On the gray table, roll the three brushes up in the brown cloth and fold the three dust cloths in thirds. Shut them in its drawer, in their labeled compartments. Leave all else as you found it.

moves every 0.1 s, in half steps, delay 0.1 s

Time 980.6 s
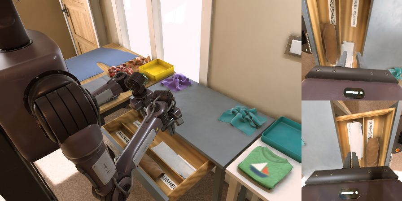C537 R508678420514598511422518441003e457642336 L480678456514599510579483559030e397641420

B512493500
B521488501
B529484501
B537480501
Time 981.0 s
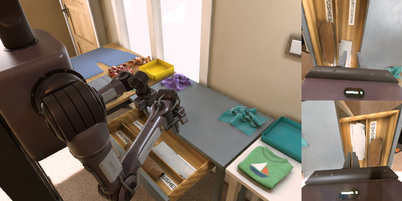C537 R514678421515598511422519440003e463642337 L487678457514598510578482560030e403641421

B543476501
B547474501
B549473501
B550472501
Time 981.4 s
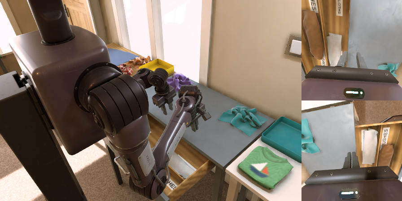C537 R537678424514598511422518440003e483642340 L509678460514599510578483560030e423641423

B549472501
B548473501
R497498498 B544475501
B539478501
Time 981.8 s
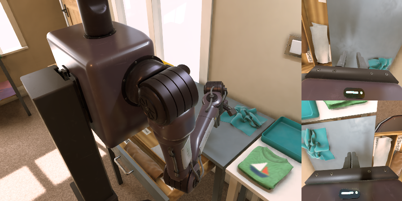C537 R564678428514598511422518440003e513642344 L536678464514599510578483560030e453641427

B532482500
B525486500
B516491500
hold
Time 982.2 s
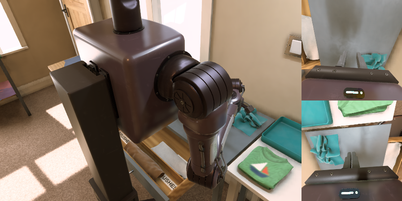C537 R577678430514598511422518440003e526642345 L549678466514599510578483560030e466641428

R494498501500500500500
hold
R497498500
hold
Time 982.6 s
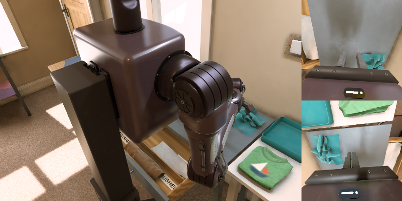C537 R576678430514598511422518440003e526642346 L548678465514598510578483560030e466641429

hold
hold
hold
hold
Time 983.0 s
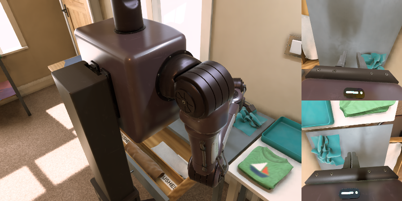C537 R577678430514598511422518440003e526642346 L549678466514599510578483560030e466641429

hold
R518508503499500502540 L518508499499500502506
R538516506496500505540 L538516499496500505500
R545520507495500506540 L546518500495500506500
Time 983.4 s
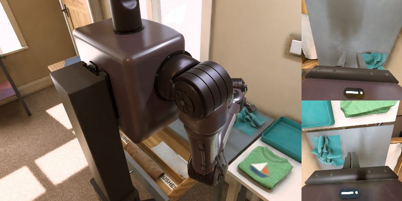C537 R579679430513599511422517440003e527642347 L552679465513599510578484560030e467641430

R544518508495502506540 L548518496496500505500
R542516507496502505533 L545516494496500505500
R541516506496500505500 L541516496496502505500
R541518506496500505500 L542516497496502505500
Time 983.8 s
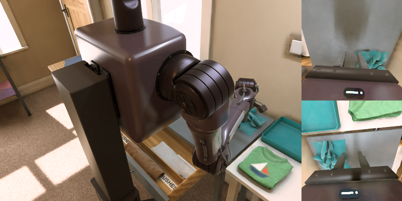C537 R590684433507600506421510440044e533639357 L563684465508600506579491560036e478637439

R541518506495500504500 L544518498496500505500
R541522506495500504500 L543522500496500505500
R540528503496500505500 L539528502496500505500
R536532502496500505500 L537532501496500502500
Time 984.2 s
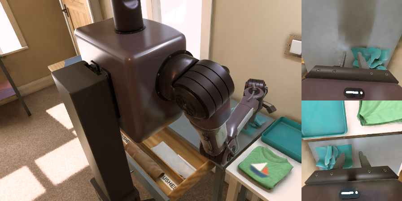C537 R599689434504600503420505440044e538637361 L572689465503600503580495560036e485633444

R533528503498500503500 L534528501496500502500
R520516500499500502500 L519514502
L506502499
hold
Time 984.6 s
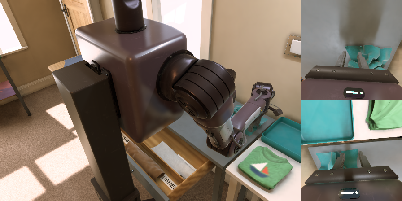C537 R605694434501600501420502439044e544634366 L579694466501600501580498560036e493627450

L496498499500500500500
L496498499
hold
R500502500 L496500499
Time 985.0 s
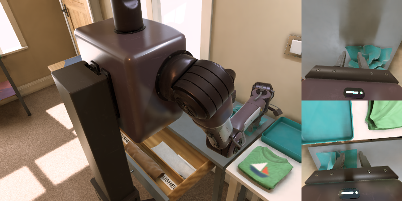C537 R605694434502600501420502439044e544634365 L578694466501600501580498560036e493627450

R498514499 L487512498502500497500
R498526499500502500500 L477526497504500495500
R498534499 L480536497
R498536499501500498500 L491536498
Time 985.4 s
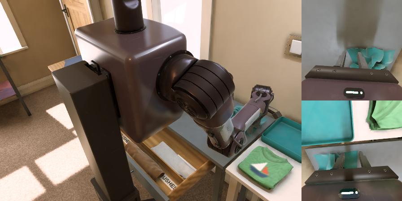C537 R605699434501600501420502440044e545633366 L575698465503600503580496560036e489629450

R498524499 L498522499
hold
hold
hold
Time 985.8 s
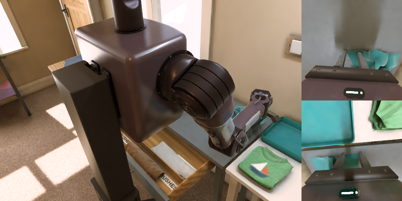C537 R605703434502600501420502440044e546633365 L575703465503600503580496560036e489629451

hold
R498498499
hold
R498500499 L498500499
R498502499 L498502499
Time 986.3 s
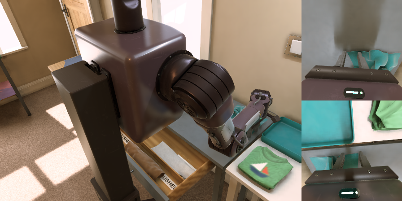C537 R605703434502600502420502440044e546633365 L575703465503600502580496560036e489629451

R498504499
R498504499 L498500499
L498500499
R498502499 L498502499
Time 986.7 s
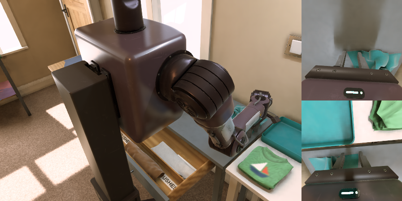C537 R605704434502600502420502440044e546633365 L575703465503600503580496560036e489629451

hold
R497502498
R497504498 L497502500
hold
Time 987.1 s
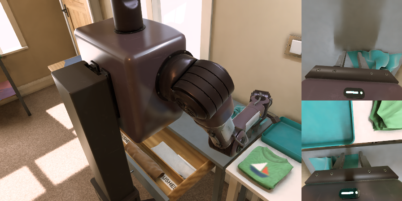C537 R605704434502600502420503440044e546633365 L575704465503600503580496560036e489629451

hold
hold
R497504498500500500497 L498502499501500498497
hold
hold
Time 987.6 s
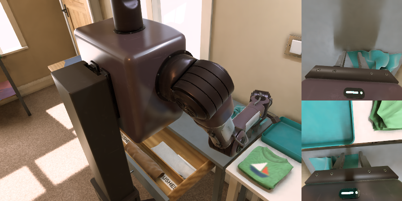C537 R605704434502600502420503440044e546633365 L575704465504600503580495560036e489629452

R497504498499500502496 L498502499500502500508
R497506498499500502508
R498506499500500500497 L499502502500500500497
hold
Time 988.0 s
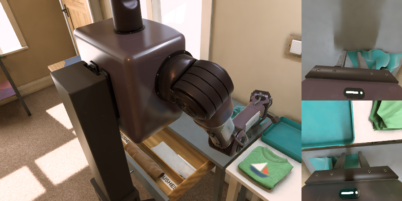C537 R605704434502600502420503440040e546633366 L575704465503600503580496560033e489629452

R497504498
R497504498499500502496 L500502500501500498508
R497504498499500502497 L500502500501500498497
hold
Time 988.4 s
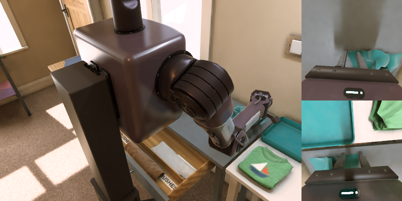C537 R605704434502600502420502440038e546633366 L575704465504600503580496560033e489629452

R497504498500500500497 L497502500
R497506498500500500497
L497502500500500500497
R497504498497500500497
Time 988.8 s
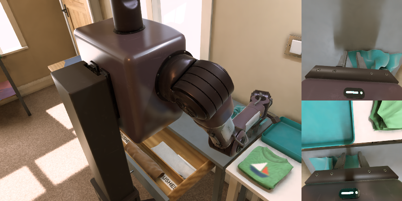C537 R605704435502600502420503440034e546633366 L575704465504600503580496560025e489629452

R497506498497500500497 L500502500500500500497
R497506498500500500500
L497502500500500500497
R497504498
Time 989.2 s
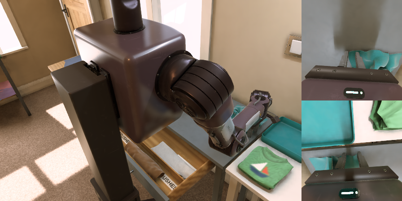C537 R605704435502600502420503440036e546633366 L575704465504600503580496560020e489629452

L496502499500500500497
R497504498499500502497
L496504499500500500497
R495504496499500502497
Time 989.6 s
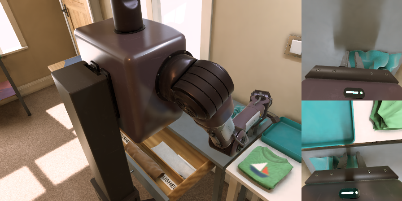C537 R605704435502600502420503440028e546633366 L575704465504600503580495560015e489629452

L496504499500500500497
R497504498500500500497
L496504499500500503497
R495504496497500500497
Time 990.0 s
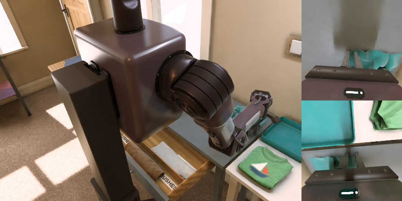C537 R605704435502600502420503440022e546633366 L575704465504600503579495560010e489629452

L497504498500502500497
R497504498499500502497
L494504498500500500497
R495504496500500500497
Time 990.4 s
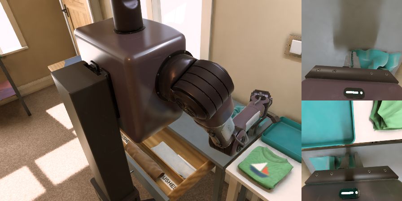C537 R605704435502600502420503440016e546633366 L575704465504600503580495560002e489629452

hold
R495504496499500502497
L496504499499500502500
R497506498500500500497 L496504499499500502508
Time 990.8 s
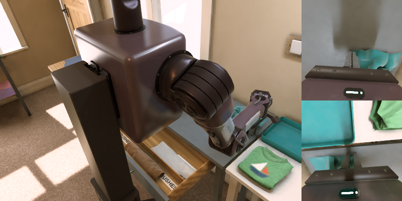C537 R605704435502600502420503440011e546633366 L575704465504600503580495560002e489629452

hold
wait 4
R497504498
hold
hold
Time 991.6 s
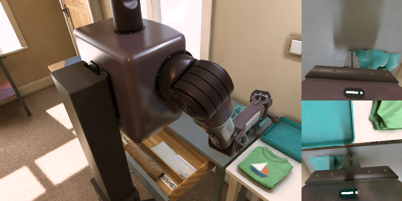C537 R605704435502600502420503440006e546633366 L575704465504600503580495560002e489629452

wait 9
R497504498499500502497 L497504498500500500505
hold
hold
hold
hold
